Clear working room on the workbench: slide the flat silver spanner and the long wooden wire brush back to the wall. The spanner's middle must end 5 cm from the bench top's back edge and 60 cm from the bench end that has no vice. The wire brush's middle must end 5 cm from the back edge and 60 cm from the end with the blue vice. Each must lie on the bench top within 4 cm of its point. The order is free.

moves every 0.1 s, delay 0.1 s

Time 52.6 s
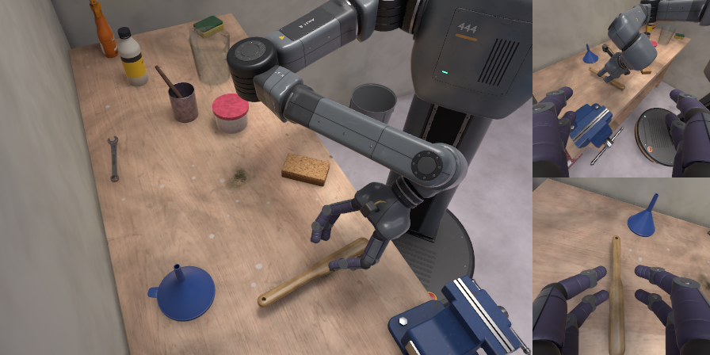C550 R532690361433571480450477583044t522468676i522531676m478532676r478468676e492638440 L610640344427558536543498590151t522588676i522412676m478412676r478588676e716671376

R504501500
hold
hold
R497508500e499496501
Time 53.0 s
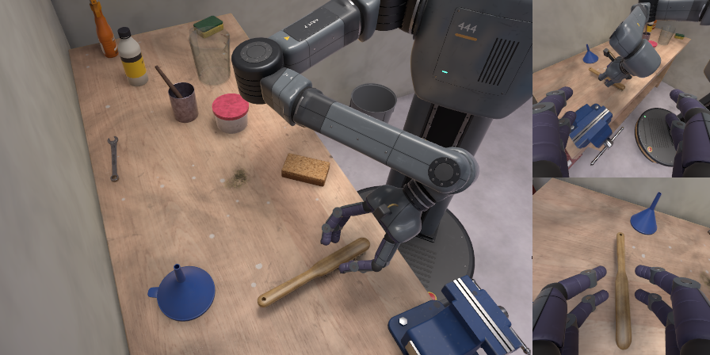C550 R536691361432571480450476583045t522468676i522532676m478532676r478468676e494636436 L610640344427558536543498590151t522588676i522412676m478412676r478588676e716671376

R495517501e497492502
R493521502e497491502
R492522503e497490502
R493517502e497491502
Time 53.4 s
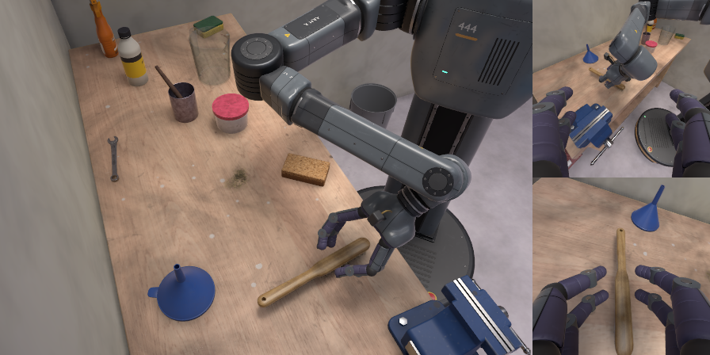C550 R534697361432571479450476583045t522468676i522532676m478532676r478468676e494634436 L610640344427558536543498590151t522588676i522412676m478412676r478588676e716671376

R496512502t500504500i500496500m500496500r500504500e499496501
R498508501t500505500e499495500
R498506501t500505500i500496500m500496500r500504500e500494499
Rt500505500i500496500m500496500r500504500e499495500
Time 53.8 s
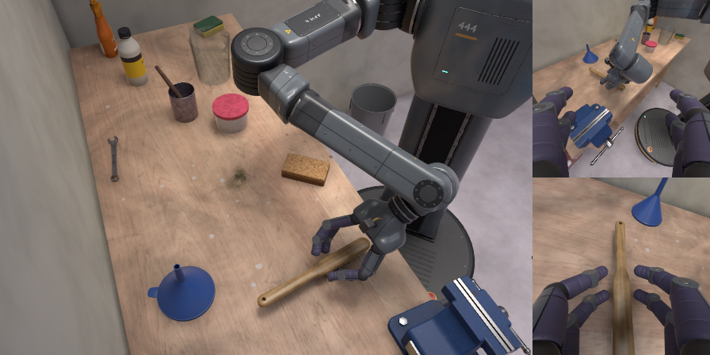C550 R532703362432571479450477583039t522471676i522529676m478529676r478471676e493631437 L610640344427558536543498590151t522588676i522412676m478412676r478588676e716671376

R500500500t500505500i500496500m500496500r500504500
Rt500505500i500496500m500496500r500504500
Rt500505500i500496500m500496500r500504500
Rt500505500i500496500m500501500r500499500
